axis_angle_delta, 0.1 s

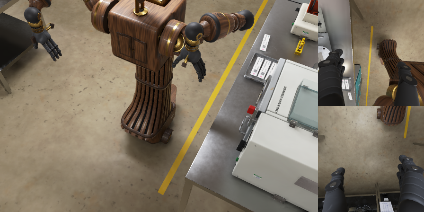R 435 -370 1152, 0 0 -100, 0 100 0, 126, tips 0 -75 145, 23 74 147, 0 74 147, -23 74 147. L 278 393 1256, 0 0 -100, 0 -100 0, 126, tips 0 76 145, 23 -74 147, 0 -74 147, -23 -74 147. Camera 1211 707 2291, -53 -26 -81, -47 88 2

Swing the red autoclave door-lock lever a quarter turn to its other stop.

right position: 0.0 0.0 -2.1
left position: 0.0 0.0 -2.1
